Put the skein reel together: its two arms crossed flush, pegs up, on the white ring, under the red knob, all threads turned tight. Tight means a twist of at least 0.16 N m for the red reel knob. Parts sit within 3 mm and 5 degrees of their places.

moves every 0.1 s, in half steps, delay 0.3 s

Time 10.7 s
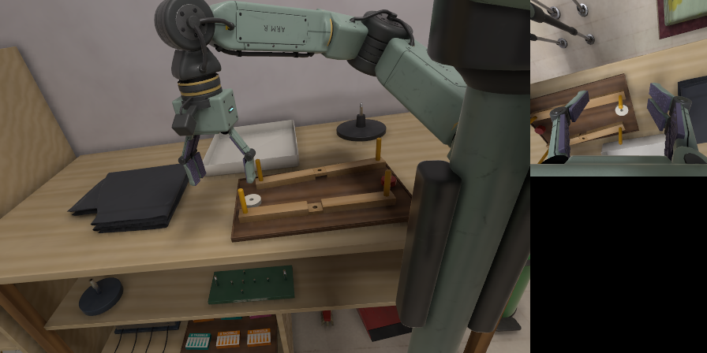C530 R472565370500600500404500529083e554526405

R513556583502516501500
R509554563500514500500
R505544539500510500500
R503524518
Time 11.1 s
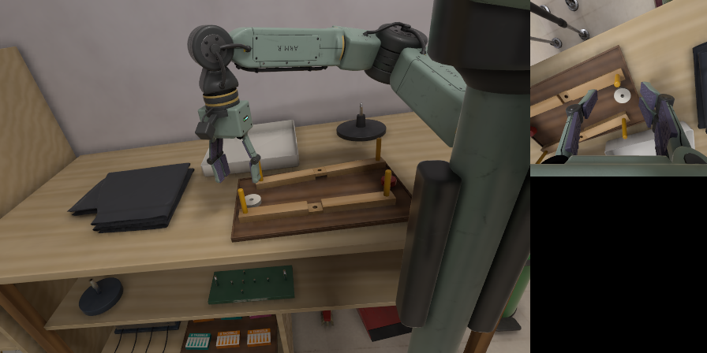C530 R476576388500600500409500541068e563533409

hold
hold
hold
hold
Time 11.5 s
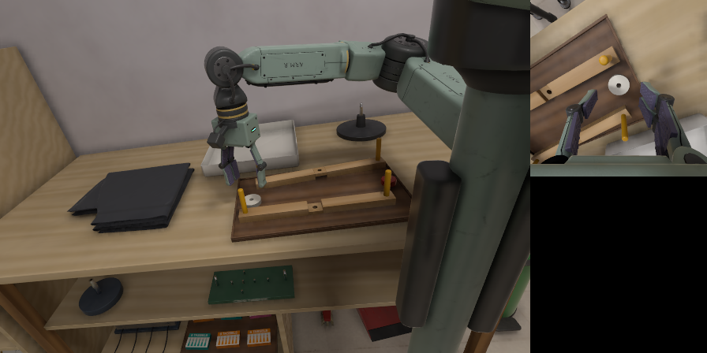C530 R477583396500600499411500546068e565536410

hold
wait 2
R500518500
R500538500
R500550500
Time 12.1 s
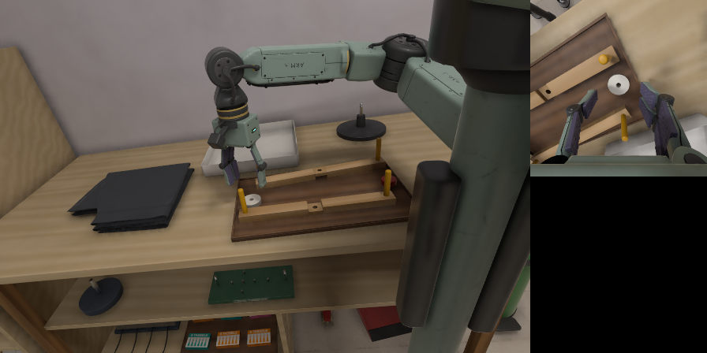C530 R477583396500600500411500546068e565536410

R500546500
R500538500
R500528500
R500514500
